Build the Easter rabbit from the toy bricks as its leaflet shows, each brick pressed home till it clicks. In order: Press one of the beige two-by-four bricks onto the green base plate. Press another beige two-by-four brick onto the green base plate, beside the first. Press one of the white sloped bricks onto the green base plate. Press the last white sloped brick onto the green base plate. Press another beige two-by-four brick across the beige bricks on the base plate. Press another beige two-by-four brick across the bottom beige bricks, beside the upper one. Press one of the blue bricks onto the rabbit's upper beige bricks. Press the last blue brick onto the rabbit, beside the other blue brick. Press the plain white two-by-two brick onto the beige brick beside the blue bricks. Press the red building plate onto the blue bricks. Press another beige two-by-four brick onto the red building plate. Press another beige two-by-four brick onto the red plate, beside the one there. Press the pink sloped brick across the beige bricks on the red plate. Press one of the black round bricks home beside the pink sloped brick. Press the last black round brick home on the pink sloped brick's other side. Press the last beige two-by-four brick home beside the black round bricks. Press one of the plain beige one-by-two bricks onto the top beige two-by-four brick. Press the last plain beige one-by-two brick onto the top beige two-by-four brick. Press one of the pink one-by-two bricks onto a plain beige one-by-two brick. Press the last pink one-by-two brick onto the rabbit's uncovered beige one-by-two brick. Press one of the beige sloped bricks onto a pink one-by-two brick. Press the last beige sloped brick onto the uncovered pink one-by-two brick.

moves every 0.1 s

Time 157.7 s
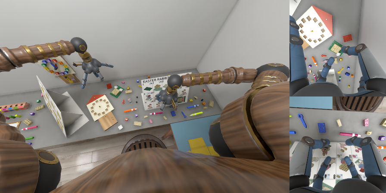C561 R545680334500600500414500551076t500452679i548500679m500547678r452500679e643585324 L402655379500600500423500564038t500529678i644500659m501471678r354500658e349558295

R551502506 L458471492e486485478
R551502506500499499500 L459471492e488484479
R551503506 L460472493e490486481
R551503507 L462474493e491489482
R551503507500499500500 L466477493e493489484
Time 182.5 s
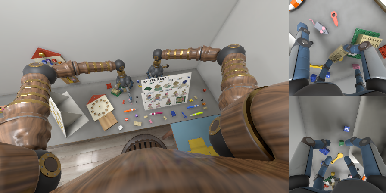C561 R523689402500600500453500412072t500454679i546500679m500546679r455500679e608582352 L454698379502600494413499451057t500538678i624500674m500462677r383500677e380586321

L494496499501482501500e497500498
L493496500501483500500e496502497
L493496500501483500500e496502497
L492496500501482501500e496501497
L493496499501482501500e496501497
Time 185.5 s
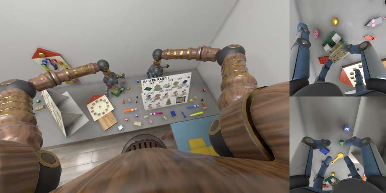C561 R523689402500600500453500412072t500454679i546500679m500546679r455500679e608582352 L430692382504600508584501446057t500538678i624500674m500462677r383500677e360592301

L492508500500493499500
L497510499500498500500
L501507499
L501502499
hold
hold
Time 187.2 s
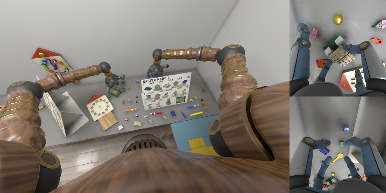C561 R523688403500600500453500412072t500454679i546500679m500546679r455500679e608582352 L429700385504600506587500450056t500538677i624500674m500462678r383500677e363597303

L500507498
L500502498
L500505498
L500508499
R500500500 L500511499
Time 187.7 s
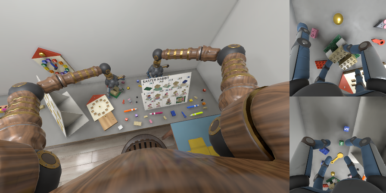C561 R523688403500600500453500412072t500454679i546500679m500546679r455500679e608582353 L429702385504600507587500450056t500538677i624500674m500462677r383500677e363598303

L501513499
L500515499
L500516499
hold
hold
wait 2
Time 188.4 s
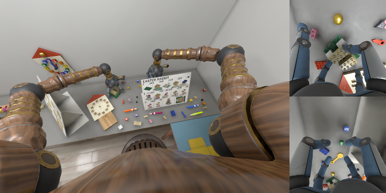C561 R523689403500600500453500412072t500454679i546500679m500546679r455500679e607582354 L429703386505600507587499450056t500537676i624500674m499462676r383500677e363599304

hold
L500508499
L500500499e502498503
L500498499e502497503
L500497499e502498502
L500496496
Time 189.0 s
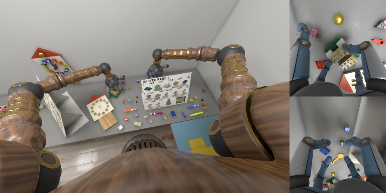C561 R523689403500600500453500412072t500454679i546500679m500546679r455500679e608582352 L429702384505600507587499450057t500538677i624500674m499462677r383500677e363598302

L500496495500499500500
L499498496
L499500498
L500501499
L500502499
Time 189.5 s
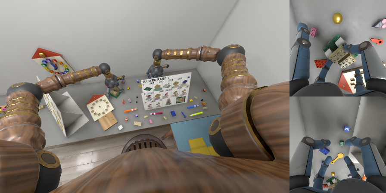C561 R524689402500600500453500412072t500454679i546500679m500546679r455500679e608582352 L429702383504600507587499451057t500538677i624500674m500462677r383500677e363598302

L500502499
L500503499
L500505499
L500508499
L500511499
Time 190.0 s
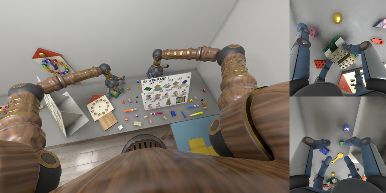C561 R523689403500600500453500412072t500454679i546500679m500546679r455500679e608582353 L429703384504600507587500451056t500538677i624500674m500462677r383500677e363599302

L500513499
L500515499
L500516499
L500516499
hold
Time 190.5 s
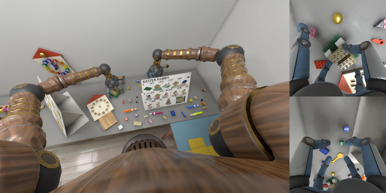C561 R523689403500600500453500412072t500454679i546500679m500546679r455500679e607582354 L428703385505600507587499451056t500538677i624500674m499462676r383500677e363600303

L500516499
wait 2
L500510499
L500504499e502499503
L501501499
L501498499
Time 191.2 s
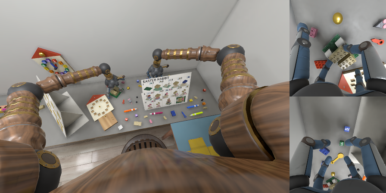C561 R523689403500600500453500412072t500454679i546500679m500546679r455500679e608582352 L429702384505600506587499451056t500538677i624500674m499462677r383500677e363598302

L501496498
L500494498
L500494499
L500496499
hold
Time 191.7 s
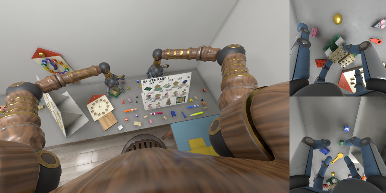C561 R523688402500600500453500412072t500454679i546500679m500546679r455500679e608582352 L429700383504600507587499451057t500538677i624500674m500462677r383500677e362597302

hold
hold
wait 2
L497499495501499499500
L495500491502499499500t500474488m500539479r502500500
L496502491502499499500
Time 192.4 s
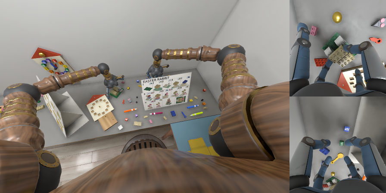C561 R523689402500600500453500412072t500454679i546500679m500546679r455500679e608582352 L428700382505600507588499452057t500538677i624500674m500462677r383500677e360597299

L497503494
L499503497
L500503499
L500502499
L500502499
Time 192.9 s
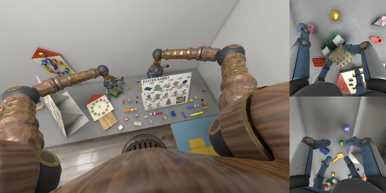C561 R523689402500600500453500412072t500454679i546500679m500546679r455500679e608582352 L427702380506599509588499452057t500538678i624500674m500462677r385500677e359599298

L500505499
L500508499e505503504
L500510499
L500513500
L500515500
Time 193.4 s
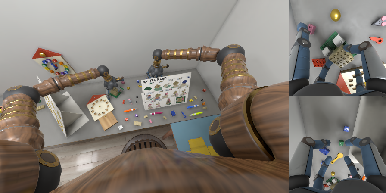C561 R523689403500600500453500412072t500454679i546500679m500546679r455500679e608582353 L427703381506599509588499452056t500538677i624500674m500462677r385500677e359599299

L500516499
hold
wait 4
L500517499
L500518499
L500519499
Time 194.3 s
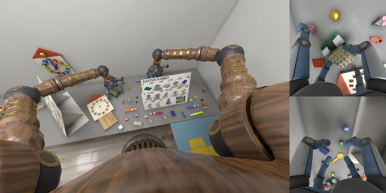C561 R523689404500600500453500412072t500454679i546500679m500546679r455500679e607582354 L427703382506599509588499452056t500538677i624500674m499462676r385500677e359600299

L500520499
hold
L500520499
hold
hold
hold
L501520500
hold
L500520499
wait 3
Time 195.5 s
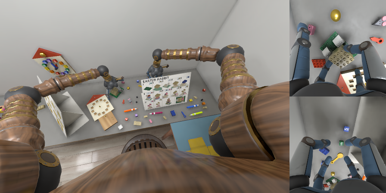C561 R523689404500600500453500412072t500454679i546500679m500546679r455500679e607582354 L427703382507599509588499452056t500538676i624500674m499462675r385500677e359600300

L500510498
L500501498e502499503
L500499499e502497504
L500497499
L500497498
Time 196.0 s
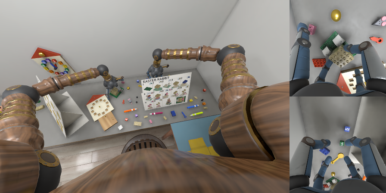C561 R523689402500600500453500412072t500454679i546500679m500546679r455500679e608582352 L427702381506599508588499452057t500539678i624500674m499462677r385500677e359598298

L500497498
hold
L500500499
L500502499
L500503499
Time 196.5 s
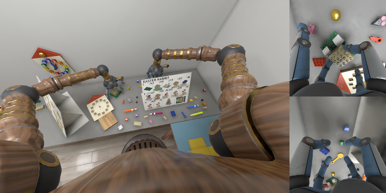C561 R523688402500600500453500412072t500454679i546500679m500546679r455500679e608582352 L427702381506599509588499452057t500539678i624500674m500463677r385500677e359598298

L500503499
L500503499
L500506499
L500509499
L500512499
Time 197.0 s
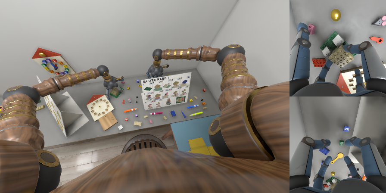C561 R523688403500600500453500412072t500454679i546500679m500546679r455500679e608582353 L427702381506599509588499452056t500538678i624500674m500462677r385500677e359599298

L500514499
L500516499
L500517499
L500517499
hold
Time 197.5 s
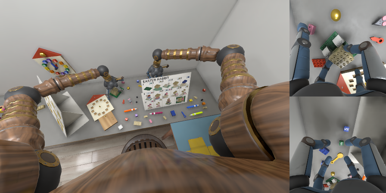C561 R523689403500600500453500412072t500454679i546500679m500546679r455500679e607582354 L427703382506599509588499452056t500538677i624500674m499463676r385500677e359600299

hold
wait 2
L500509499e504501504
L500502499
L500499499
L500496498
